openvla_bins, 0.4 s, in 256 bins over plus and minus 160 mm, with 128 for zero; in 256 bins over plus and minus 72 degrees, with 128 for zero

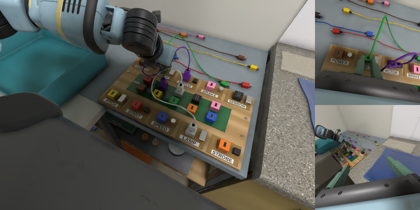R 446 79 136, -34 -47 82, 93 -31 21, 110. L 19 -148 515, 28 3 96, 88 39 -27, 17. Base. Head 28 55. Camera 1257, 0 -57 -82

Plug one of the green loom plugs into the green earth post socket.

128 128 128 128 128 128 255 128 135 137 126 127 129 0 128 128 128 128 128
